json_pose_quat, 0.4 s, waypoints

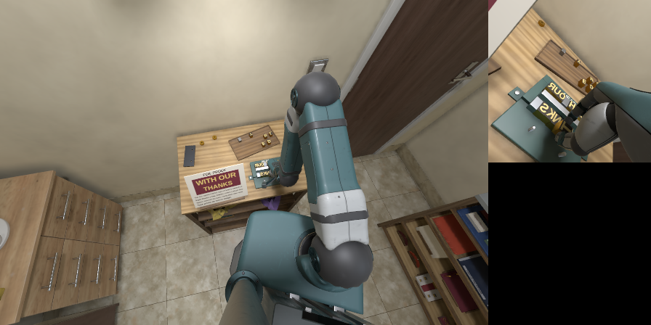R 405 151 65, -2 -5 -100, 91 42 -4, 4, tips 15 33 124, 16 60 124, 7 45 63. Base. Head 14 63. Camera 1 188 950, 44 11 -89, 24 -97 0
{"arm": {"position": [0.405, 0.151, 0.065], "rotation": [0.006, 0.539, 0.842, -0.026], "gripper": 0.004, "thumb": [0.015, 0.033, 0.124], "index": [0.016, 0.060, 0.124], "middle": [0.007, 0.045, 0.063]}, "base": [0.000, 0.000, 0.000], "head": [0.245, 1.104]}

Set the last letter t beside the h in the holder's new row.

{"arm": {"position": [0.381, 0.140, 0.033], "rotation": [0.004, 0.542, 0.840, -0.024], "gripper": 0.000, "thumb": [0.016, 0.039, 0.122], "index": [0.016, 0.054, 0.122]}, "head": [0.243, 1.103]}
